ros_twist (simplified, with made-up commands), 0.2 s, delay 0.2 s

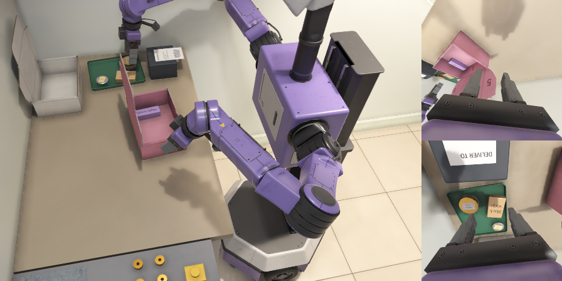R 551 -425 110, 16 3 -99, -14 99 1, 72. L 462 102 183, 42 -36 -83, 67 74 1, 44. Base. Camera 526 818 1047, -16 -62 -77, -98 20 4

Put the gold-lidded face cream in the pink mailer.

right_twist: {linear: {x: 0.008, y: -0.043, z: -0.098}, angular: {x: 0.04, y: -0.02, z: 0.01}}
right_gripper: {position: 0.072}
left_twist: {linear: {x: 0.000, y: 0.000, z: 0.000}, angular: {x: 0.00, y: 0.00, z: 0.00}}
left_gripper: {position: 0.044}
cmd_vel: {linear: {x: 0.000, y: 0.000}, angular: {z: 0.00}}
